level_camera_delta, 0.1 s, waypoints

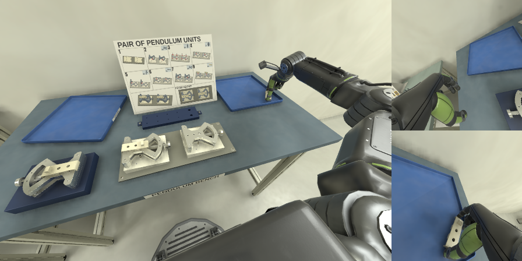R 392 387 627, 0 100 0, 35 0 94, 54, tips 15 -1 125, 15 93 125, 7 44 74, -10 40 66, -21 39 59. L -584 226 140, 0 100 0, 57 0 -82, 49, tips 15 -14 124, 24 -79 126, 6 -79 125, -10 -40 66, -22 -39 59. Base. Camera 406, 0 74 68, 100 0 0

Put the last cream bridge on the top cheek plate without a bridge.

R500500500501500500484t500506501i500493501m500500499r500500498l500499500 L500500499500502500499t500500500i500500500m500500500r500500500l500500500 B500500500
